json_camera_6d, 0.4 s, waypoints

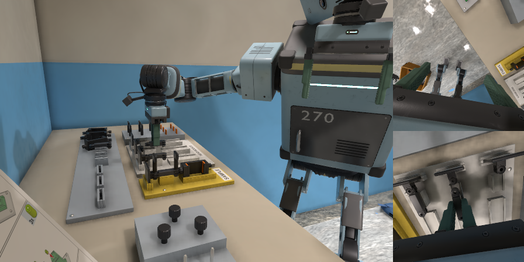R -135 33 812, -3 96 27, -36 -26 89, 14. L 270 -68 462, -2 96 27, -87 -15 47, 110. Base. Camera 300, 2 -96 -27
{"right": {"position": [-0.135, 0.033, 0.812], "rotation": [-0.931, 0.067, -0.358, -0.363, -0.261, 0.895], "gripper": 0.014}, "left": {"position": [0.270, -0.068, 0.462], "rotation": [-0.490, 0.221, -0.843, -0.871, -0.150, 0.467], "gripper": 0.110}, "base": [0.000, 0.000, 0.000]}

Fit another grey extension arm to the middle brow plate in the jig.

{"right": {"position": [-0.137, 0.041, 0.815], "rotation": [-0.931, 0.070, -0.357, -0.363, -0.253, 0.897], "gripper": 0.000}, "left": {"position": [0.270, -0.068, 0.462], "rotation": [-0.490, 0.220, -0.843, -0.871, -0.150, 0.467], "gripper": 0.110}, "base": [0.000, 0.000, 0.000]}
